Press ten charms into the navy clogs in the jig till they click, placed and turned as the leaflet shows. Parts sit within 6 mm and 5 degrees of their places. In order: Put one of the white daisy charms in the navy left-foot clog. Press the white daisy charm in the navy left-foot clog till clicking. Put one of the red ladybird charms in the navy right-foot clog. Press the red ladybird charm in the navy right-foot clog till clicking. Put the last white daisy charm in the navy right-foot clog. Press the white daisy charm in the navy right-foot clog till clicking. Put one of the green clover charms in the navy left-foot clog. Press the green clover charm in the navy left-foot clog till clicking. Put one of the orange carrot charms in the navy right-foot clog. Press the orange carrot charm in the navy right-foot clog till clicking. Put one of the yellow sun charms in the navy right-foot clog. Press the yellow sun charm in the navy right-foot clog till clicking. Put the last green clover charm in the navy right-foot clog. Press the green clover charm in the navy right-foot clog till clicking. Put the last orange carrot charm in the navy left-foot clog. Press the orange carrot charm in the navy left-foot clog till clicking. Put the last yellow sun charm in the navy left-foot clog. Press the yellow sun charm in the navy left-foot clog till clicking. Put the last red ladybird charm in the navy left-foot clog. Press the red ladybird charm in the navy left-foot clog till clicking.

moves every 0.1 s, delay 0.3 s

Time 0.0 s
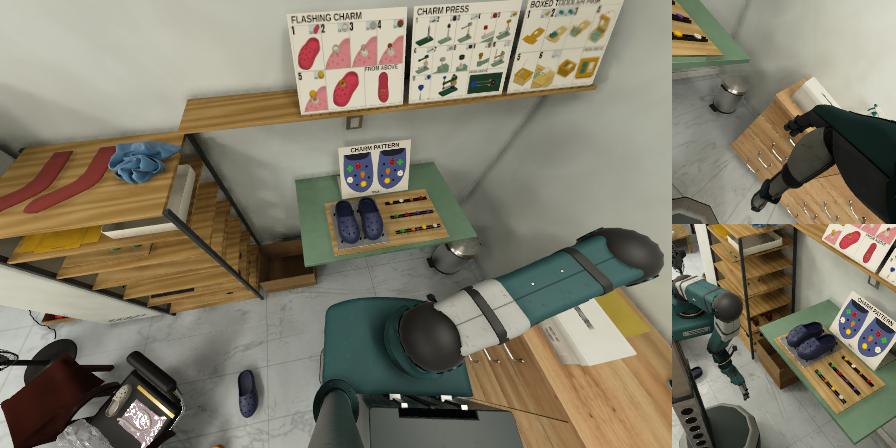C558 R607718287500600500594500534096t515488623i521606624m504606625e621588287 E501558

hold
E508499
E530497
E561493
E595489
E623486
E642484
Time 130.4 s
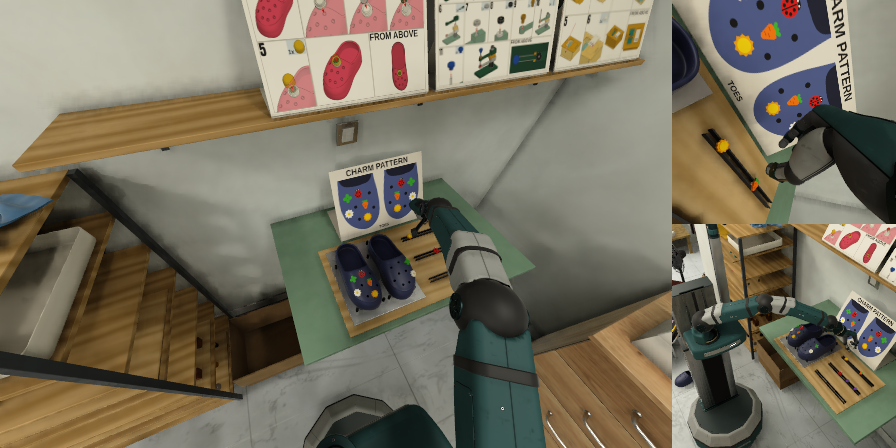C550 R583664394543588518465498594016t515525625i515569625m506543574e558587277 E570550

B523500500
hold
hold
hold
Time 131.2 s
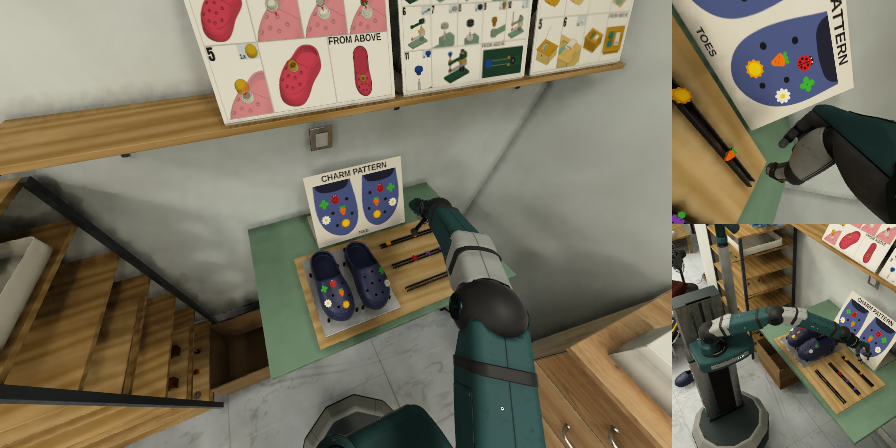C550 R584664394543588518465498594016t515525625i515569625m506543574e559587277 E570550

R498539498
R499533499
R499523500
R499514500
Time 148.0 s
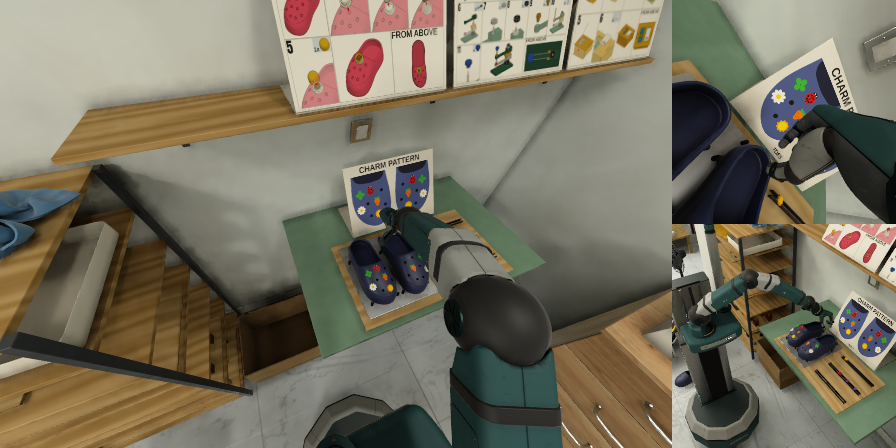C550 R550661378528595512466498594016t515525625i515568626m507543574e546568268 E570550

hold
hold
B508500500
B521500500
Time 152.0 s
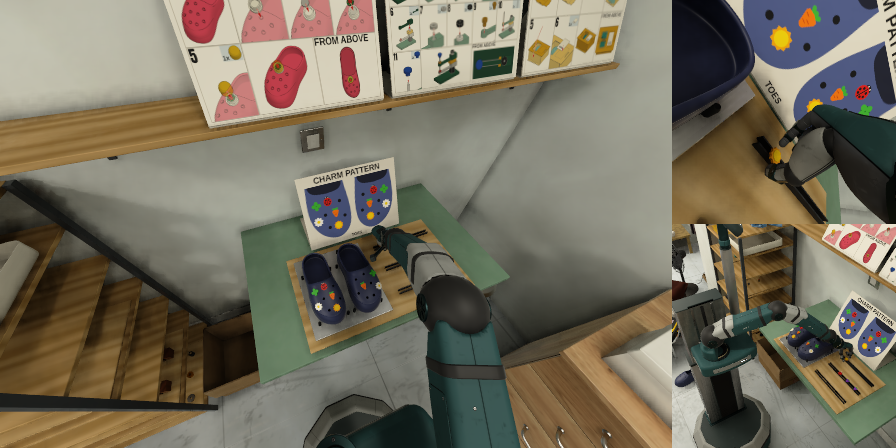C550 R547689381528595512464498593018t515524625i516570626m507543574e545585278 E570550

Rt500503499i500496499
R500498500t500504499m500500499
R500496499i500498499m500500498
R500491499m500500497
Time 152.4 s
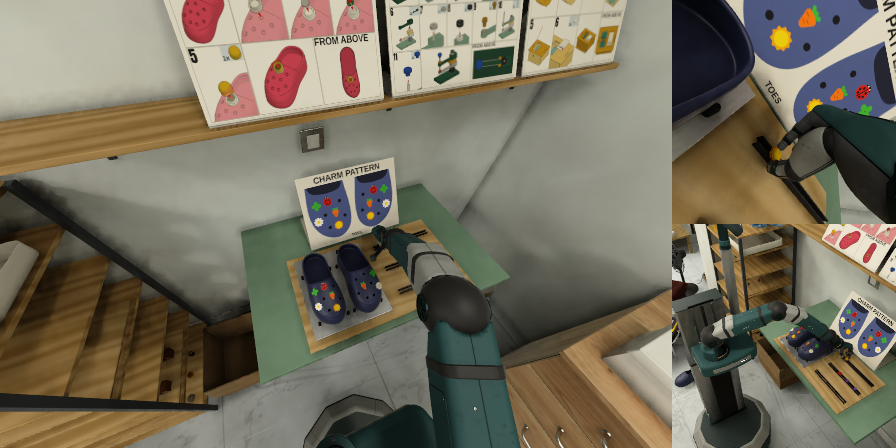C550 R547689381528595512464498593011t515528625i515564626m507543574e545585278 E570550

R500486500
R499482494501500500500
R498481484502500500500
R496479472505500500500
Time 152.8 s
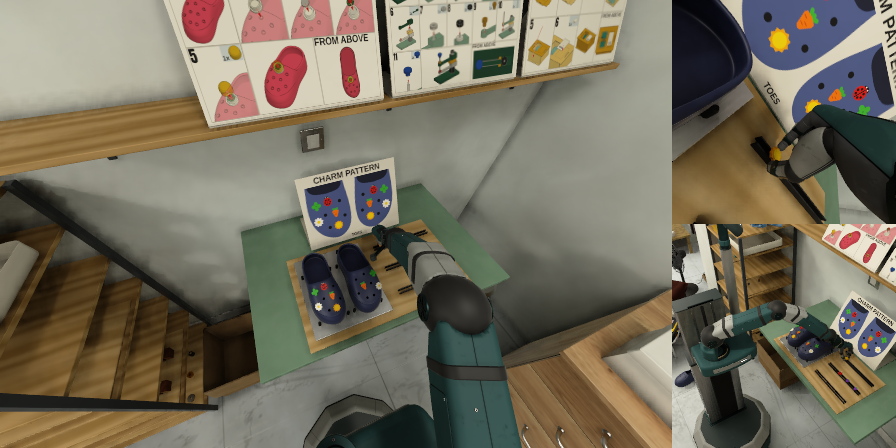C550 R547687380528595513464498593011t515528625i515564626m507544572e545584277 E570550

R495480460508500500500
R494482453510499500500
R493485450511499500500
R493487450511499500500
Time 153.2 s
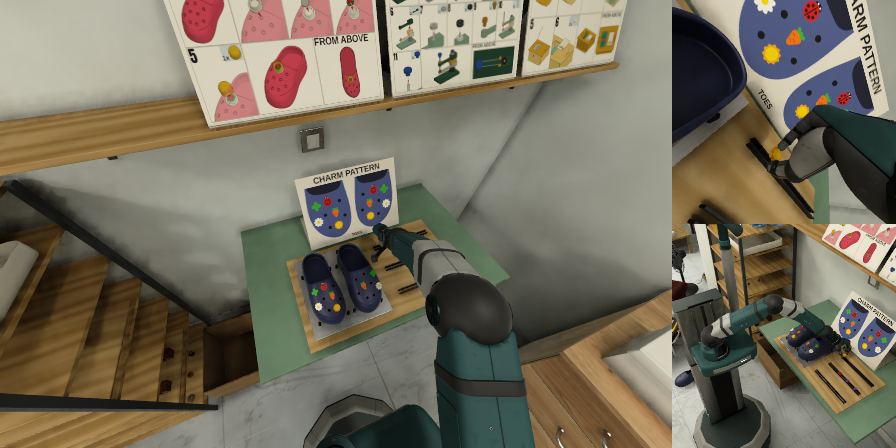C550 R546679374528595516464494593011t515528625i515564626m507544571e544573272 E570550

R494488450510499501500
R494489450510499501500
R493490449511499501500
R493491450511499500500
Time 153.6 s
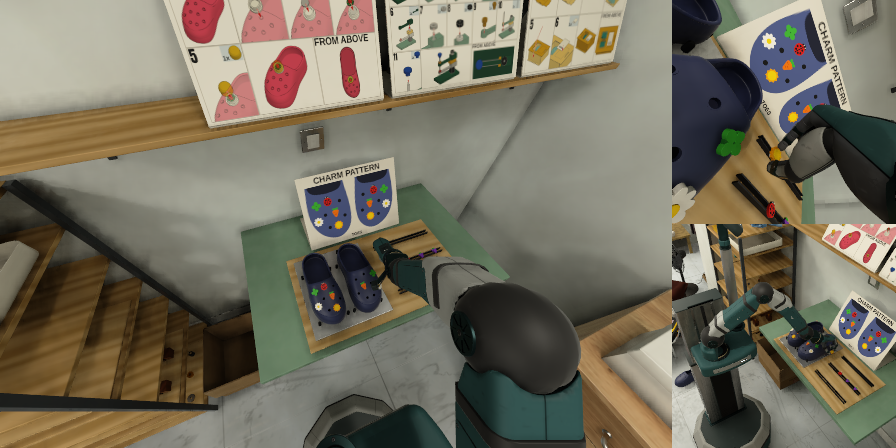C550 R543672354528591532463479591011t515528625i515564626m507544571e543558261 E570550

R494492451510498500500
R495494456508499500500
R496497466505499500500
R497499479503499500500
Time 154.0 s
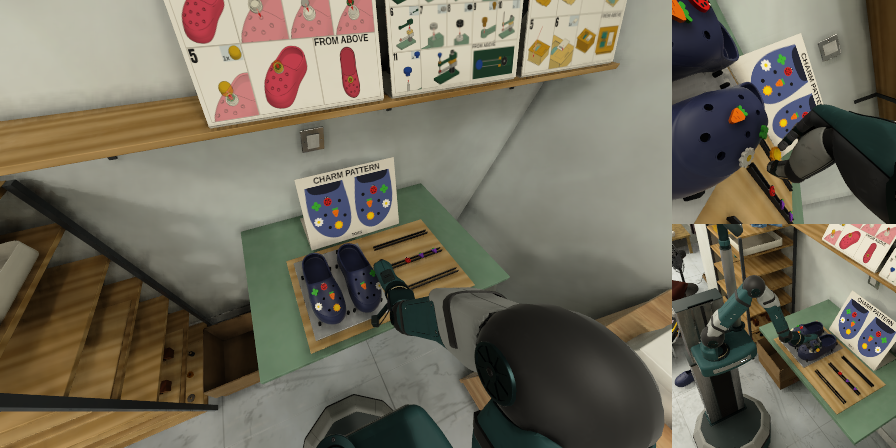C550 R540667333526584547462464585011t515528625i515564626m507544571e542549253 E570550

R498500491
hold
hold
hold
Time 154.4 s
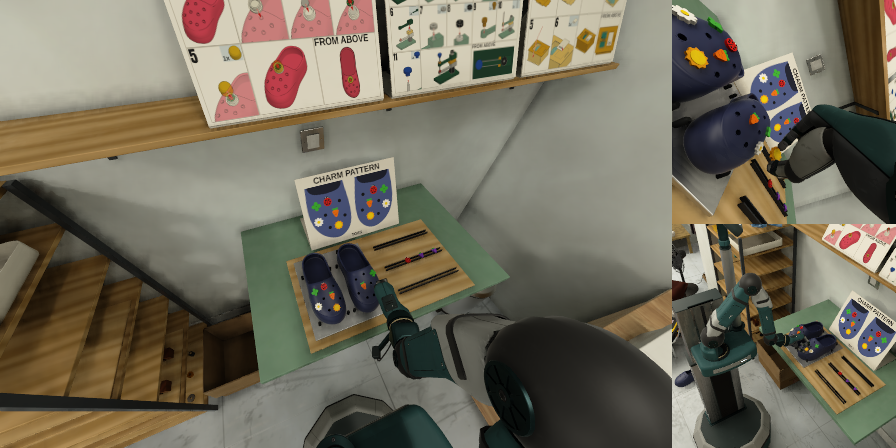C550 R538665319525580555461457581011t515528625i515564626m507544571e541547250 E570550

hold
R501501500
hold
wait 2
B496500500
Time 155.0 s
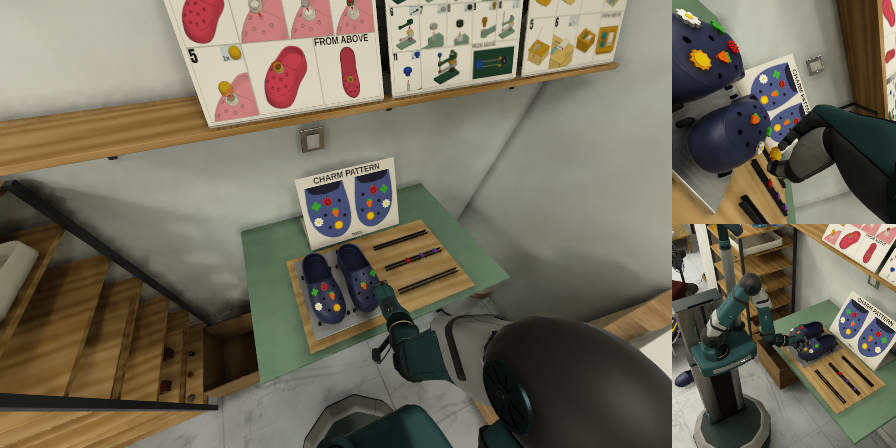C550 R538665318525580555461457581011t515528625i515564626m507544571e541547250 E570550

B485500500
B473500500
B470500500
B479500500
hold
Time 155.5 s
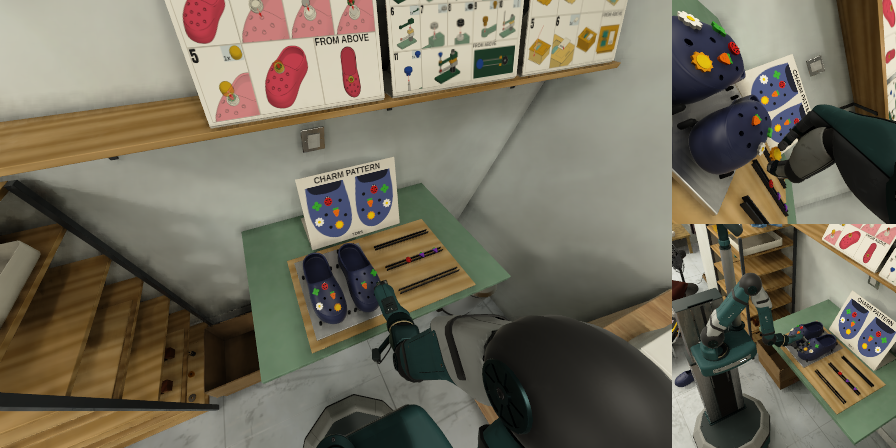C550 R538666318525580555461457581011t515528625i515564626m507544571e539547249 E570550

hold
hold
hold
hold
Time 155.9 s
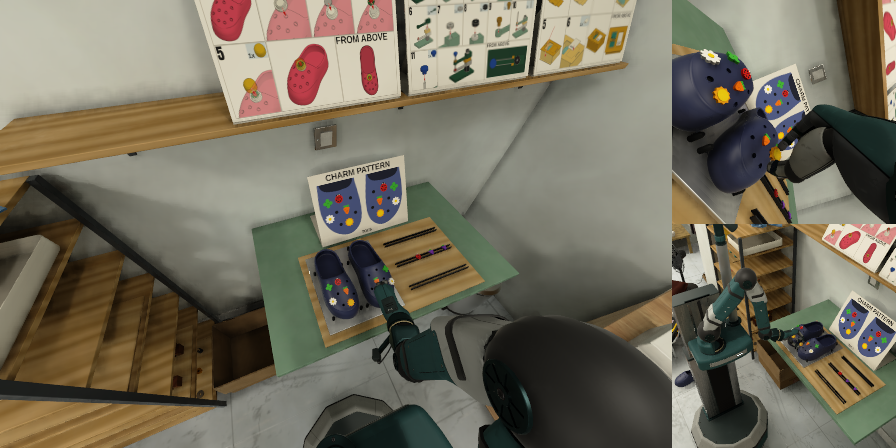C550 R539665318525580555461457581011t515528625i515564626m507544571e542547250 E570550

hold
R496507501500499500500
R492514501500498499500
R494514502500498499500
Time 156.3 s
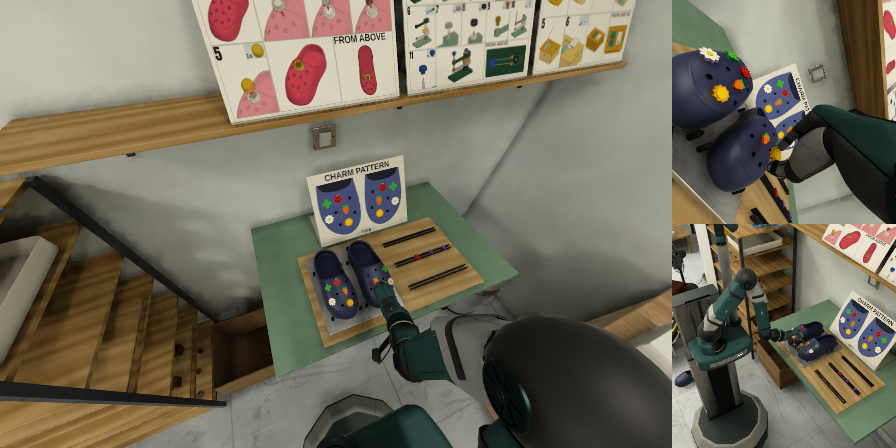C550 R539665318525580555461457581011t515528625i515564626m507544571e541547250 E570550

R498509502
R499505501
R499503501
hold
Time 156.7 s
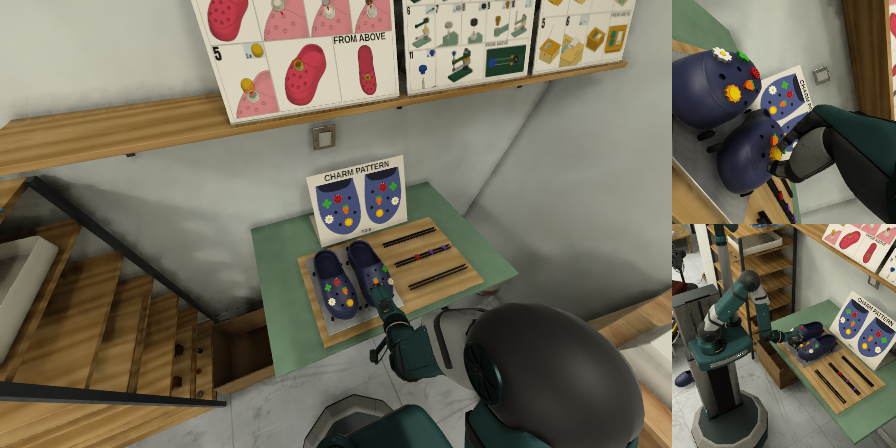C550 R537670319524580555458457580011t515528625i515564626m507544571e540551254 E570550

hold
hold
hold
hold
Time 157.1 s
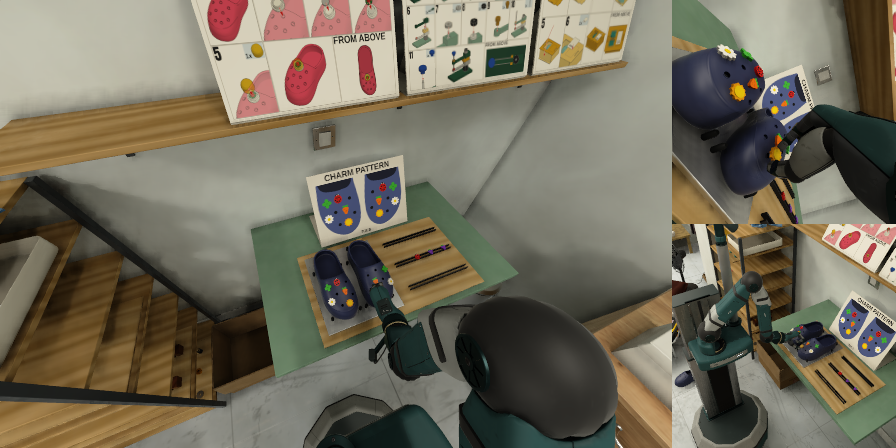C550 R536671319524580555458457580011t515528625i515564626m507544571e540552256 E570550

R500501501499500501500
R500502501499501502500
R500503501
R500503501
R500504502
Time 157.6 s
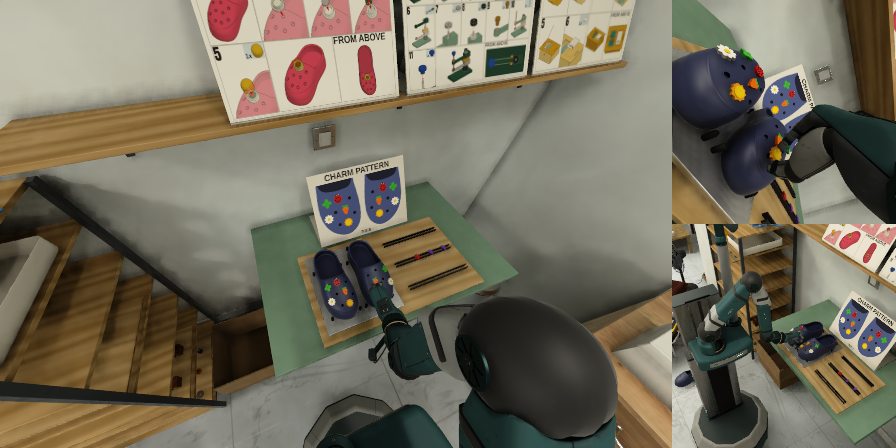C550 R536672320524580555459457581011t515528625i515564626m507544571e540552256 E570550

R500505502
R500503502
hold
hold
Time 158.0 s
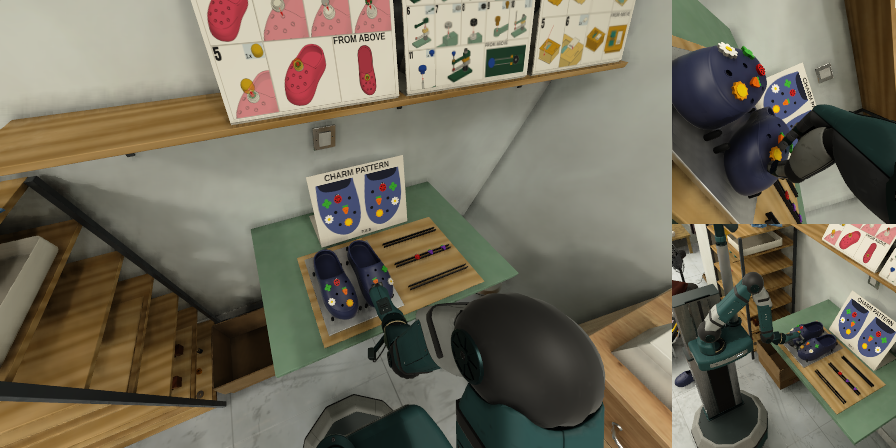C550 R536673320523581554460457581011t515528625i515564626m507544571e540554257 E570550

hold
Rt500502499
Rt500501500i500499500
Rt500499500i500501500
Rt500497500i500503500
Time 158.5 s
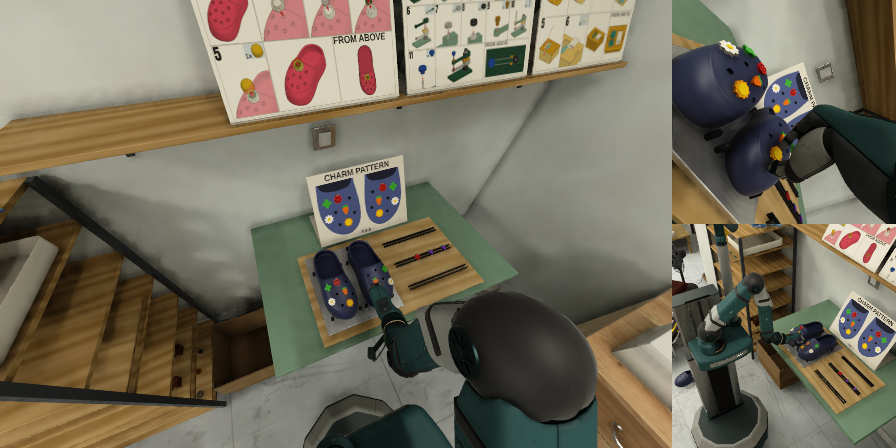C550 R536674321523581554460457581010t515529625i515564626m507544571e540554258 E570550

Rt500495500i500505500
Rt500496500
Rt500499500m500500502
hold
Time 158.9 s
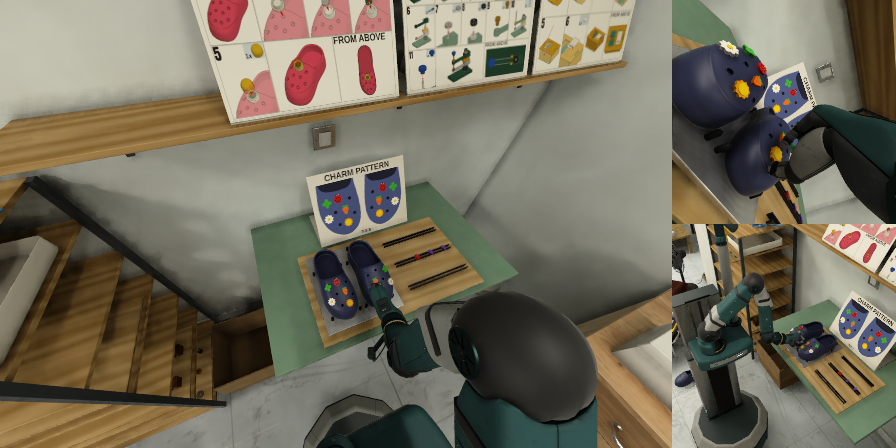C550 R536674321523581554460457581014t515526625i515566626m507543571e540554258 E570550

hold
R500498499
R500496498i500501499
R500494497
R500493496m500500501
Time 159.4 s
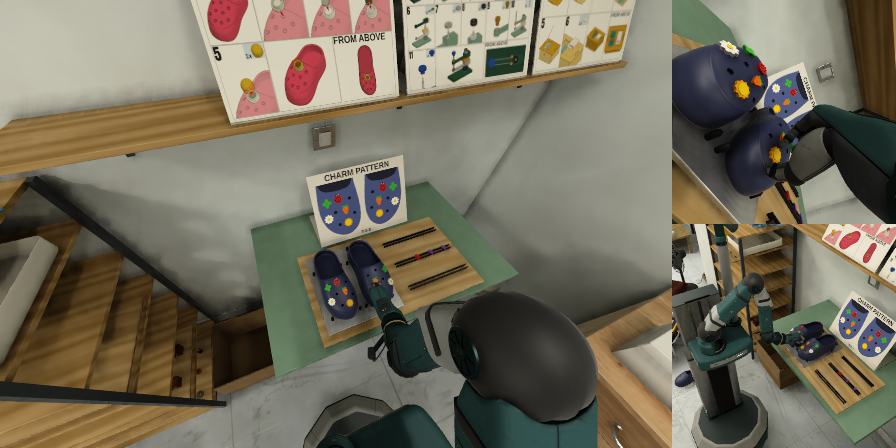C550 R536674321523581554460457581017t514524625i515569626m507543573e540554258 E570550

Ri500499500
Rt501500500
hold
Rm499500501
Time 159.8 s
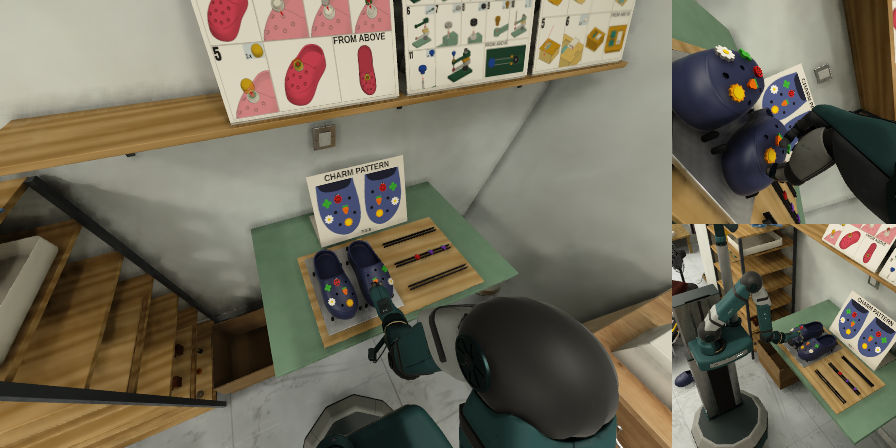C550 R536671319523581555460457581017t515524625i515570625m507543573e540552256 E570550

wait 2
R500501501
R499502502
R499503502
R499504502
R500503502
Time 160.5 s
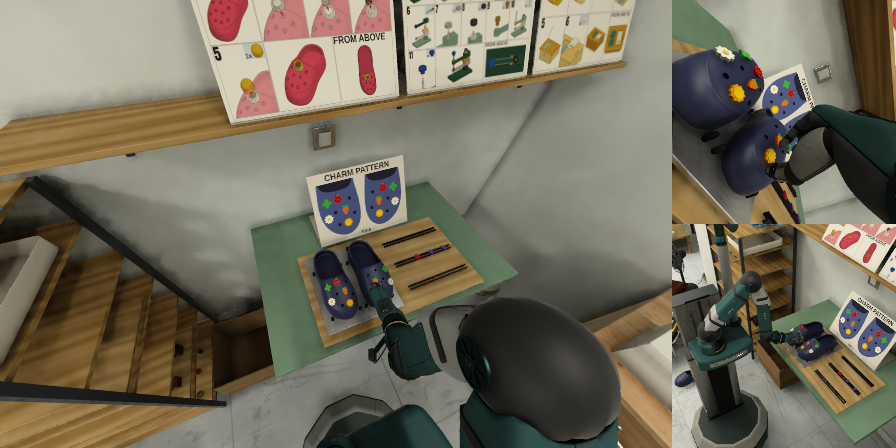C550 R536671319523581554460457581017t515524625i515569625m506543574e540552256 E570550

R500502501
hold
hold
hold
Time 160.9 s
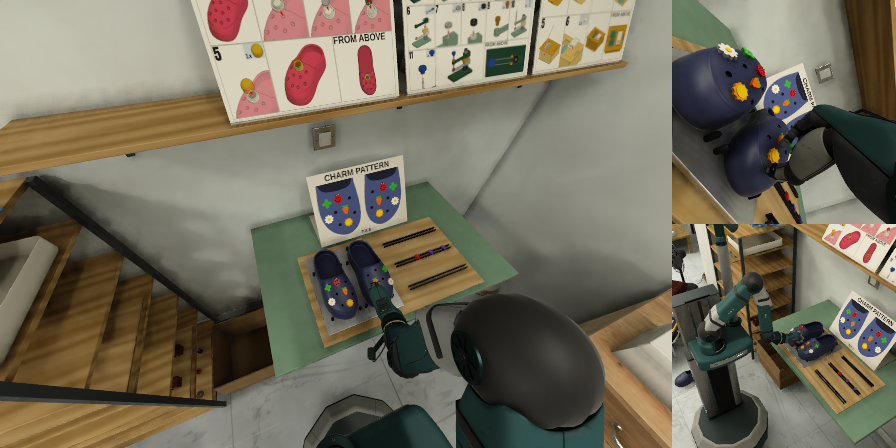C550 R536673320523581554460457581017t515524625i515569625m506543574e540554257 E570550

Rt500506500i500496500
hold
Rt500505500i500496500
Rt500500499i500496500
Ri500496500
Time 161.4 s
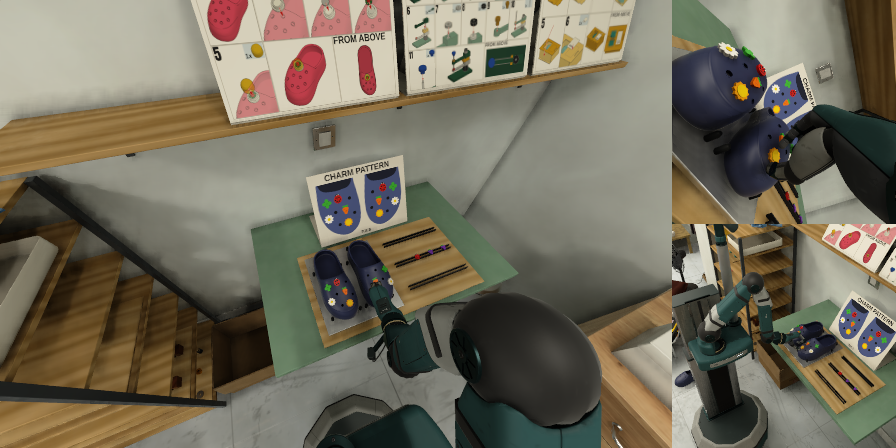C550 R536673320523581555460457581013t515527625i515567625m506543574e540554257 E570550

Ri500496500
Rt500503500i500499500m500500499
Rt500503500m500500498
Rt500503500i500499499
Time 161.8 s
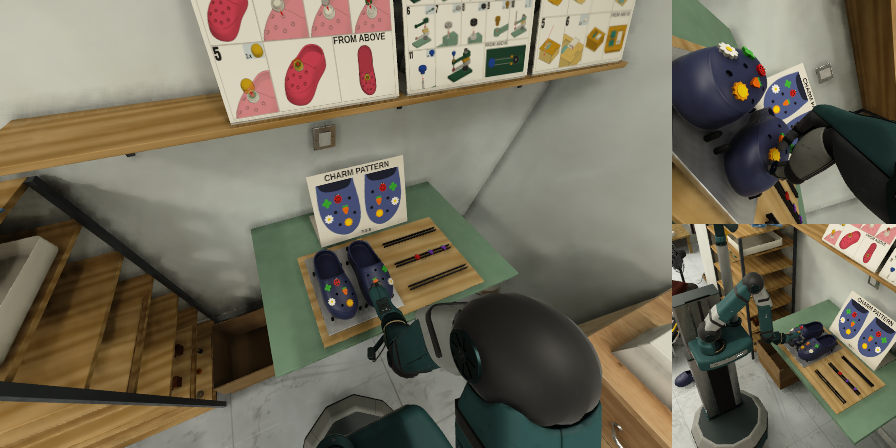C550 R536673320523581555460457581011t515528624i515563626m506543574e540554257 E570550

Rm500500498
hold
hold
R500500500499502504500
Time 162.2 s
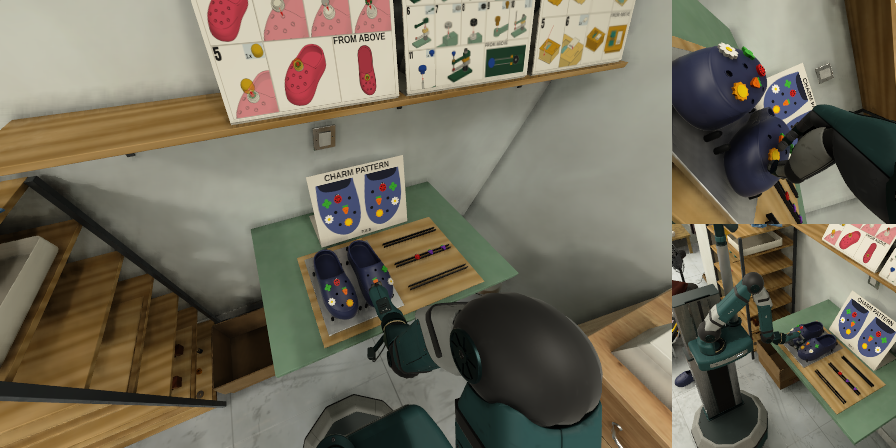C550 R536673320523581555460457581009t515529624i516563625m506543573e540554257 E570550

R501500501497504507500
R501499501497505509500
R501499501497505508500t501502500
R501500500498503505500
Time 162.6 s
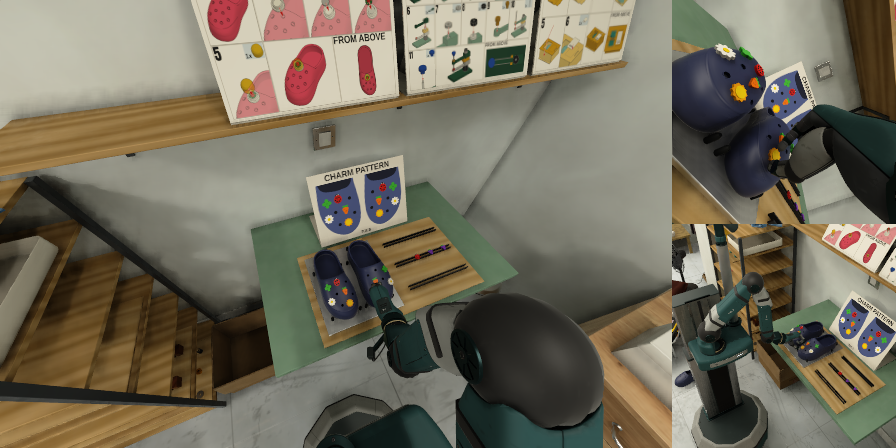C550 R536673320521582553463456582009t515529624i515563625m506543572e540554257 E570550

R501500500
hold
hold
Ri500499500
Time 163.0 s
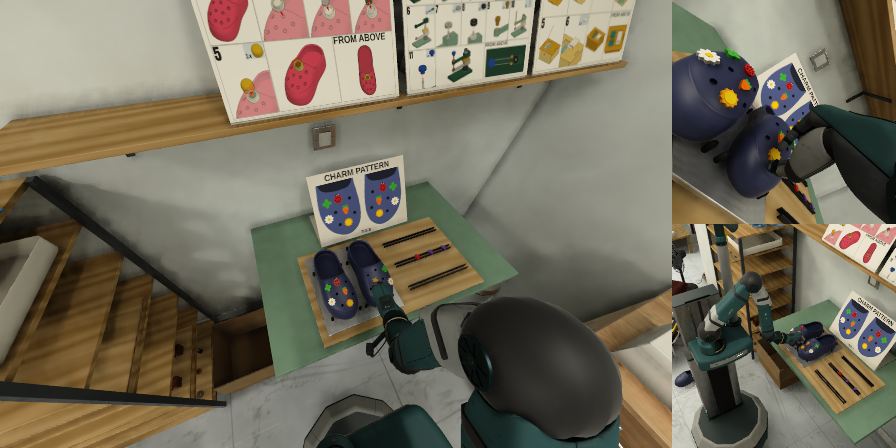C550 R536673320516586549471456585009t515530624i515563625m506543572e540552256 E570550

Rt500501500
Rt500499500i500501500
Rt500496500i500503500
Rt500496500i500504500
hold
Rt500498500i500502500m500500501
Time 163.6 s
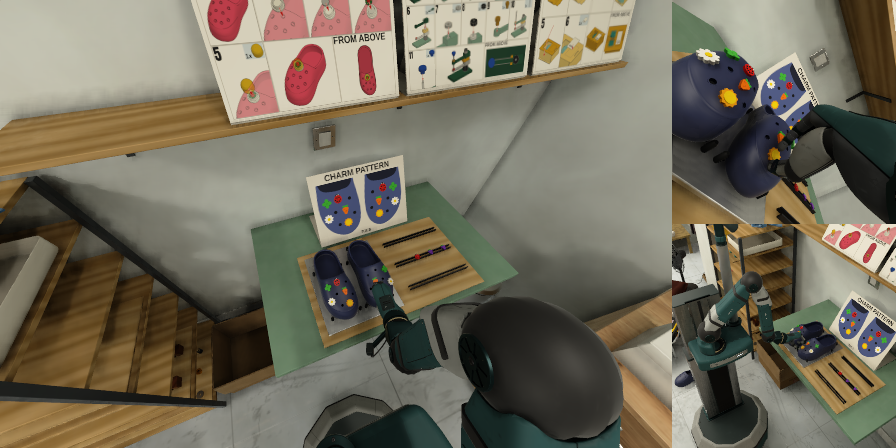C550 R536673320516586549471456585009t515529625i516563625m506543571e540552256 E570550

Ri500502500m500500502
Rm500500502
R500498499
R500496498m500500501
R500495497
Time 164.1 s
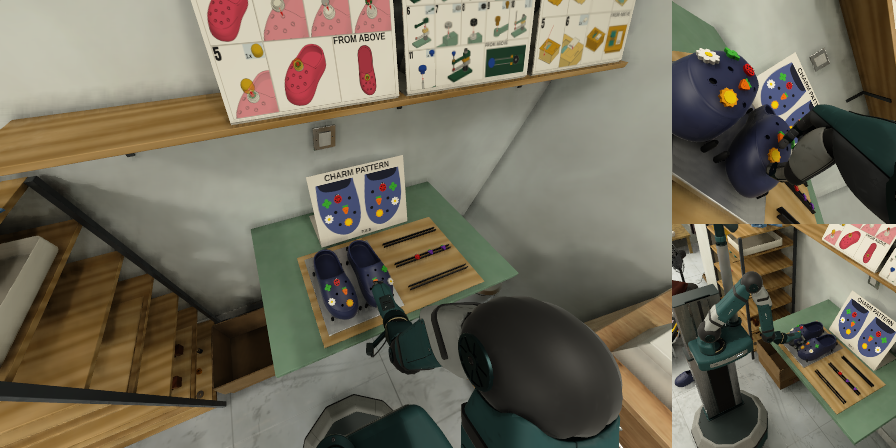C550 R536673321516586549471456585016t515525625i516568625m506543573e540552256 E570550

R500495498i499500500
R500497499
hold
hold
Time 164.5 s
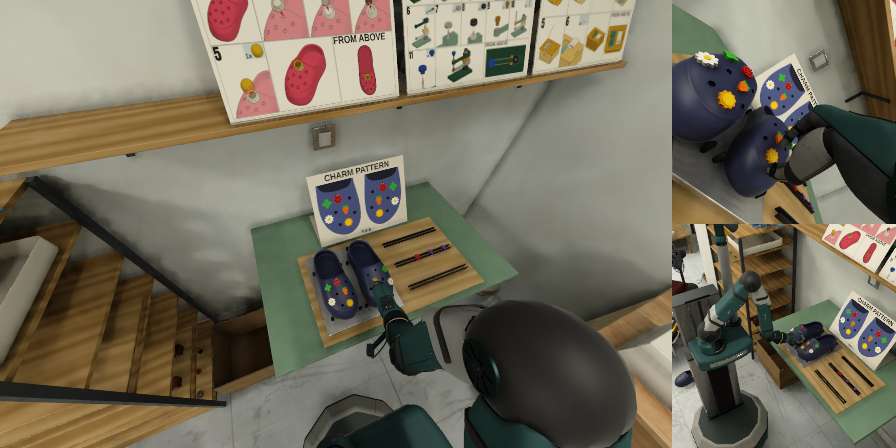C550 R536672320516586549471456585016t515525625i516568625m506543574e540551255 E570550

R503504491
R505507483
R504506487
R501504496500500500500
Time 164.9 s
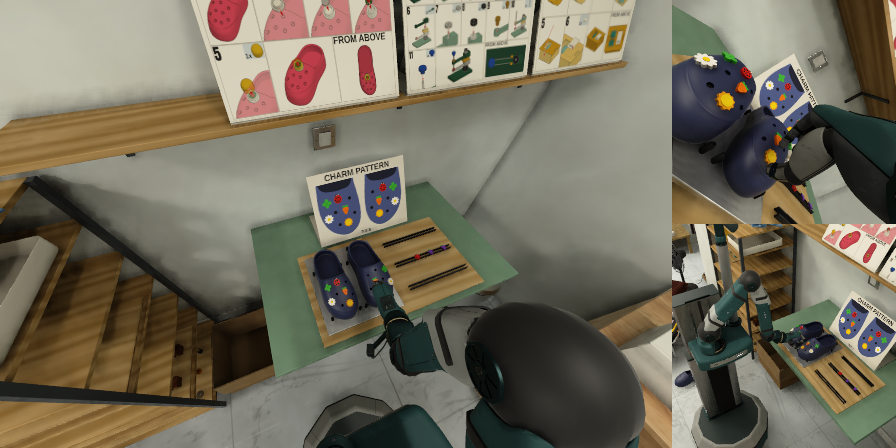C550 R536671319516586549471456585016t515525625i515569625m506543574e540551254 E570550

R500503501
R500504502
R499509502
R498513502
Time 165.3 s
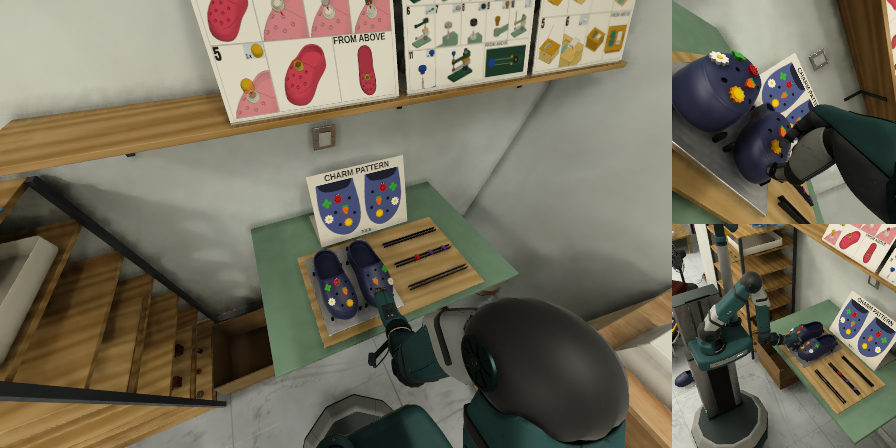C550 R537674315516586549472456585016t515525625i515569625m506543574e541552255 E570550

R498513502
R499510502
R501500501i501497501
R504489501
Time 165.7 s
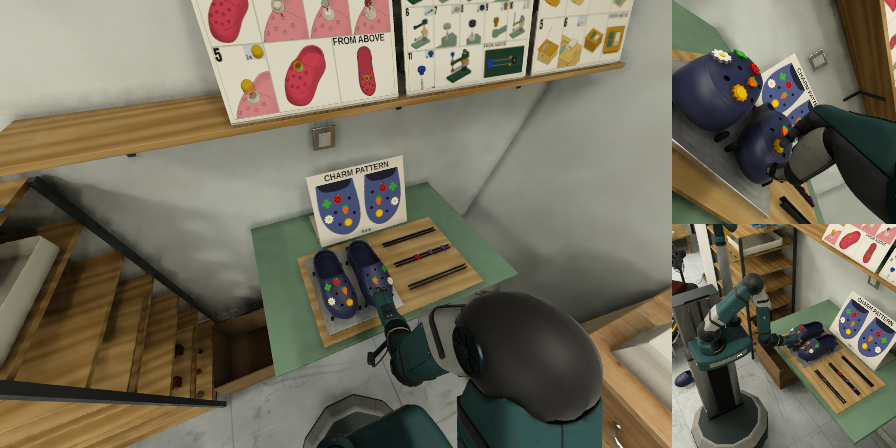C550 R537675316516585551472454584017t515525625i514570625m506543574e540555259 E570550

R511480508497501498500i501497500
R518476516496502496500
R526482528494503494500i500500499
R532490539492502492500i500501500
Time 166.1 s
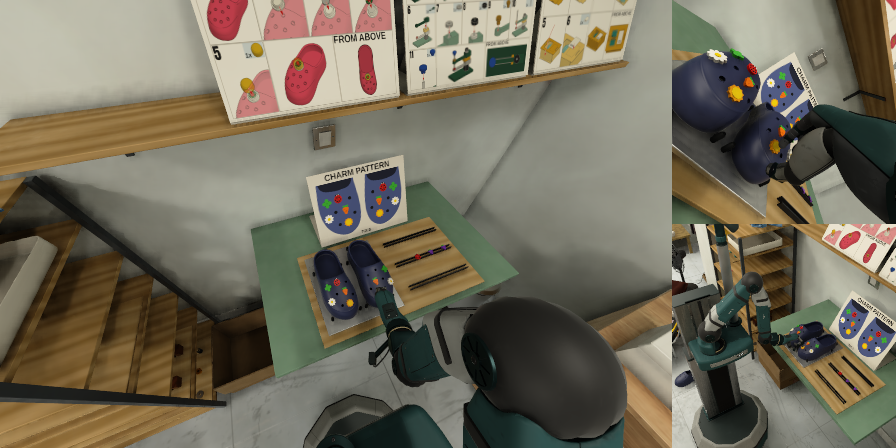C550 R538672315517585549472456586016t515525625i515569626m506543574e541552255 E570550

R535496543492502491500
R535498543492501492500
R535501542491500492500
R536504543491500492500
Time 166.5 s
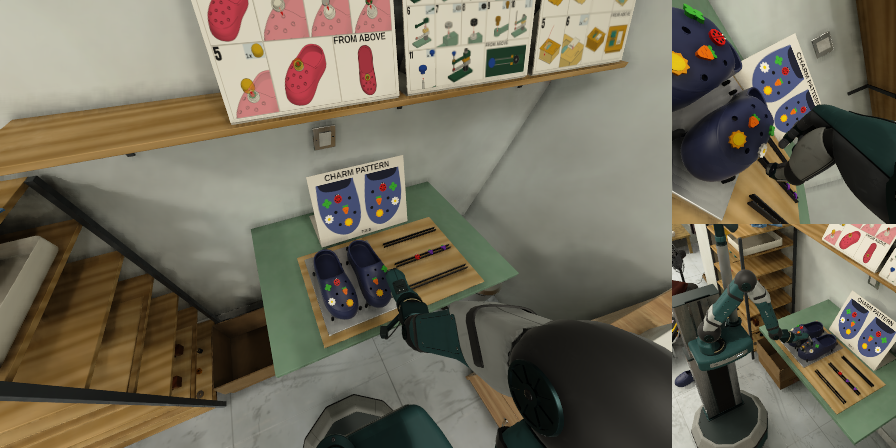C550 R550666329527587541471467590016t515525625i516568625m506543574e545546249 E570550

R535507543491499493500
R534509542492499493500
R533511540492498494500
R530513537493498494500
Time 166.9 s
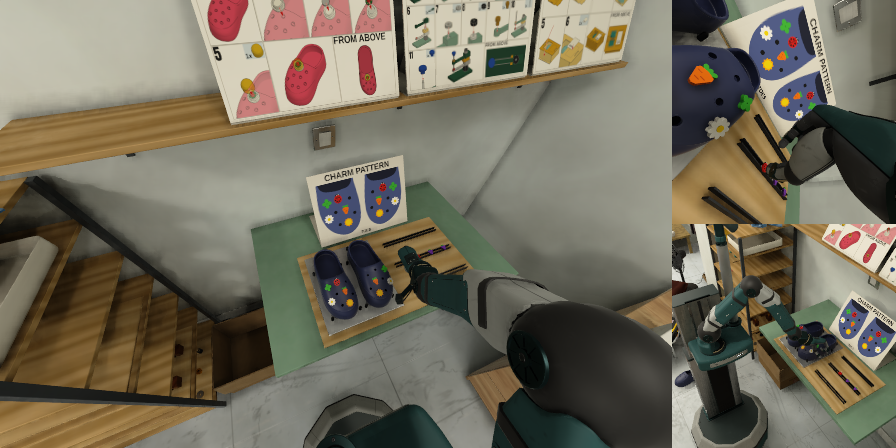C550 R565667347537588529469483593017t515525625i516569626m506543574e550551254 E570550

R523515528495498496500
R515515518498499498500
R507510509500500499500
hold
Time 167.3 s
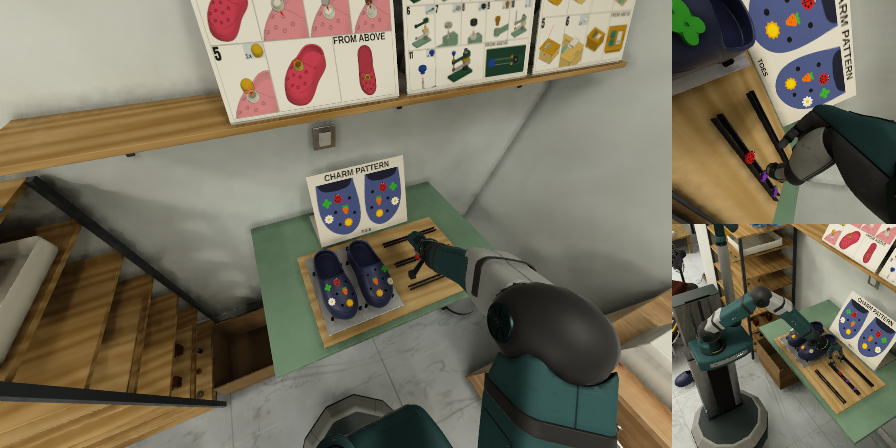C550 R578672363544588519465497594017t515525625i516569626m506543574e556562264 E570550

hold
R500500499
hold
hold
